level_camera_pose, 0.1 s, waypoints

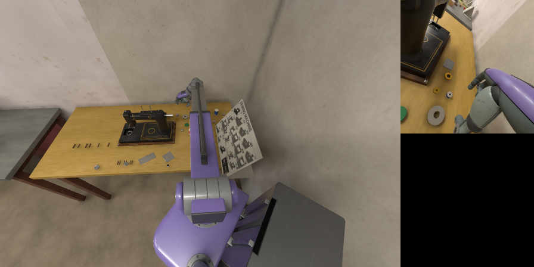R -137 753 840, -2 100 2, -96 -3 28, 38, tips 15 9 115, 15 87 118, 6 37 87, -8 31 78, -18 32 70. Base. Head -55 53. Camera 1669, 0 80 60, 100 0 0
R466688460498600502404497528038t500500500i500500500m500500500r500500500l500500500 B500500500 E500500

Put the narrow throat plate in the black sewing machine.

R437697454499600495401499513028t500505496i500495496m500499498r500500498l501500499
